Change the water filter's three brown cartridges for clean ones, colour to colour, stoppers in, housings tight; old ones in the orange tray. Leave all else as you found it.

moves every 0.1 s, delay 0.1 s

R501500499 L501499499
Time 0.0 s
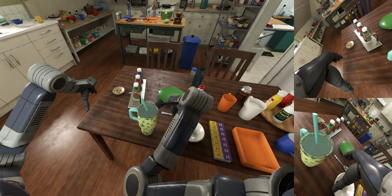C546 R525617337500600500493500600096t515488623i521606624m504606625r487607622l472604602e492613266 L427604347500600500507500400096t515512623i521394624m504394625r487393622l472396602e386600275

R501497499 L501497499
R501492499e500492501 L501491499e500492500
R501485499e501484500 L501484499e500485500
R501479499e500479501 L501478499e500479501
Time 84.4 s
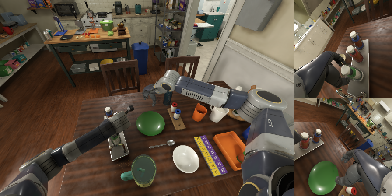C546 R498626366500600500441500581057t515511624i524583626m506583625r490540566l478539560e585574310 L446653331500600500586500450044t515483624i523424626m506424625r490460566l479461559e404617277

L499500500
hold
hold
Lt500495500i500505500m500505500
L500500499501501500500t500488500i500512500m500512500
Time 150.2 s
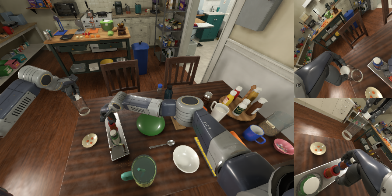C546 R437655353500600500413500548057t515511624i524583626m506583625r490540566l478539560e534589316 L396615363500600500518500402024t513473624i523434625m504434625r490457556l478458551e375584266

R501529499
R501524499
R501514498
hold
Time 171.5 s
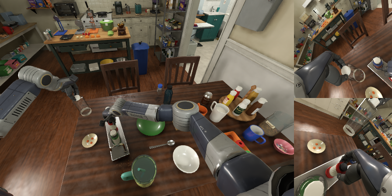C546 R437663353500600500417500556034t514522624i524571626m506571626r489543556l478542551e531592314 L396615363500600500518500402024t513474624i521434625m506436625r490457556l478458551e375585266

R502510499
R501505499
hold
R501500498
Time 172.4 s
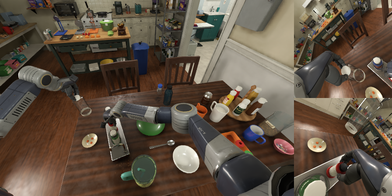C546 R437666353500600500417500556036t514520625i525571626m506571626r489543556l478542551e530594314 L396615363500600500518500402024t513474624i521434625m506436625r490457556l478458551e375585266

R502498498t500498500i500504500m500504500
R502486498t500497500i500504500m500504500e503491505
R505472500500501500500t501490500i499511500m500512500r500498503l501498502
R519466503500503500500t501491500i499508500m500509500r501497504l500499503
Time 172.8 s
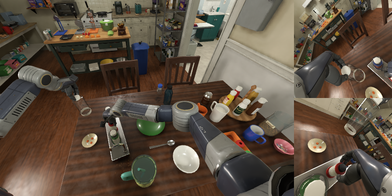C546 R438660353500600500417500556047t514516625i525578626m506578626r489542557l478541551e533590315 L396615363500600500518500402024t513474624i521434625m506436625r490457556l478458551e375584266

R534467506500506500500t501495500i499505500m500505500r500500505l501498506 L504498498
R545468508500508501500r500500503l500499504e544487507 L517497495500496501500
R550469509500508501500r500500502e547486504 L531497491500492502500
R552470509500508500500t500501500r500500502l500500502e545485501 L542498488501490502500
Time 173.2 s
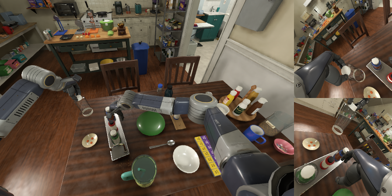C546 R455646357499600500424499565057t515511625i524583626m506583626r490541562l478539557e552585319 L403614362499600500524500403024t513474624i521434625m506436625r490457556l478458551e376584268

R553471509499509499500i500499500r500500502e542485498 L547499487501489502500
R554473510499509499500r500500502e542487494 L548502487500488502500
R554476510500508500500r500500502l501500501e543490490 L548504487500488502500
R554478510500508500500r500500502l501500501e540490488 L547508487500488502500
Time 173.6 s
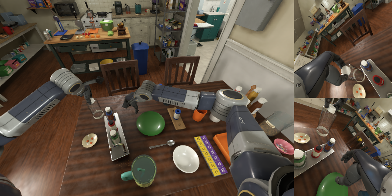C546 R479634362500600500433499574056t515511625i524582626m506583626r490541564l478539558e571579316 L423616356496600500541502409024t513474624i521434625m506436625r490457556l478458551e381584278

R553478510500508500500e535490487 L543510488500489502500
R544481508500507499500r500499501l500500501e528491488 L530515491500493501500
R531487505499505500500e518495491 L515519495500497500500
R515493502e509498495 L504513498499499500500
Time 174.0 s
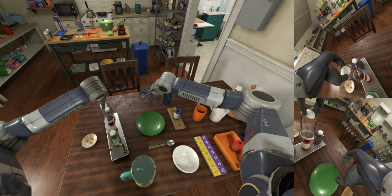C546 R497627366499600500441500581056t515511625i524582626m506583626r490540566l479539559e584575310 L436622353494600500551503414024t513474624i521434625m506436625r490457556l478458551e388587286

R504497500e502498499
hold
hold
hold
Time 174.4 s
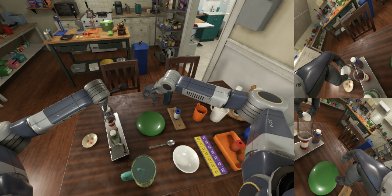C546 R499626366500600500441500581056t515511625i524582626m506583626r490540566l478539560e586575310 L436624353494600499551502414024t513474624i521434625m506436625r490457556l478458551e389587287

hold
hold
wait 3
L499499499
hold
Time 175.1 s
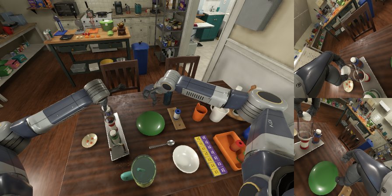C546 R499626366500600500441500581056t515511625i524582626m506583626r490540566l478539560e585575310 L436624353494600499551502414024t513474624i521434625m506436625r490457556l478458551e388587286

hold
hold
L500512498501488500500
L500526498501475500500
L501533499500468500500e527518517
